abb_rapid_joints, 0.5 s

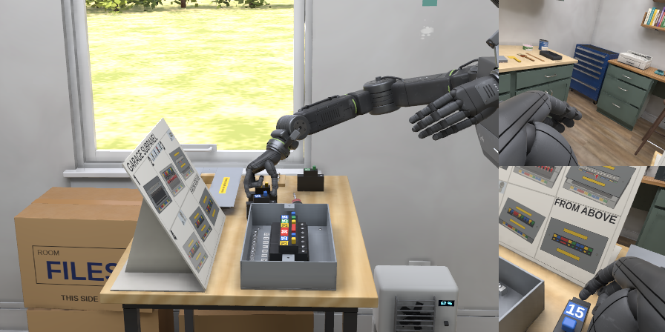R joints 75 41 -88 76 91 -33 32, 644 -134 68, -7 51 -85, 99 14 0, 33, tips 13 8 104, 13 71 105, 5 36 62, -8 34 55, -18 33 50. L joints 87 128 -55 140 85 -51 97, 350 417 378, 69 -42 -59, -55 -83 -6, 81, tips 13 10 103, 18 -89 104, 3 -89 105, -11 -90 102, -24 -88 86. Torso joints 695. Base. Camera 585 1540 619, 5 -96 -27, -100 -5 -1
T_ROB_R: MoveAbsJ [74.7,41.3,-87.6,75.9,90.7,-33.3,31.7], vmax, fine, tool0;
T_ROB_R: g_MoveTo 32.9;
T_ROB_R: Set_thumb [13.1,8.0,104.3];
T_ROB_R: Set_index [13.1,70.7,105.5];
T_ROB_R: Set_middle [5.2,36.4,61.9];
T_ROB_R: Set_ring [-8.4,33.9,55.2];
T_ROB_R: Set_little [-18.0,32.8,50.2];
T_ROB_L: MoveAbsJ [87.1,128.4,-55.3,139.8,85.2,-51.5,96.9], vmax, fine, tool0;
T_ROB_L: g_MoveTo 80.6;
T_ROB_L: Set_thumb [12.6,10.3,103.3];
T_ROB_L: Set_index [17.8,-89.0,104.3];
T_ROB_L: Set_middle [3.3,-89.5,105.3];
T_ROB_L: Set_ring [-10.6,-90.1,102.1];
T_ROB_L: Set_little [-23.7,-87.9,85.7];
Set_torso [695.2];
Set_base [0.0,0.0,0.0];

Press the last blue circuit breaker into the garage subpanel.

T_ROB_R: MoveAbsJ [73.7,40.7,-87.9,75.5,89.6,-32.2,32.3], vmax, fine, tool0;
T_ROB_R: g_MoveTo 31.6;
T_ROB_R: Set_thumb [12.6,11.1,104.3];
T_ROB_R: Set_index [12.6,68.2,105.5];
T_ROB_R: Set_middle [5.2,36.4,62.0];
T_ROB_R: Set_ring [-8.5,34.0,54.3];
T_ROB_R: Set_little [-17.8,32.8,50.3];
Set_base [0.1,-0.1,0.0];
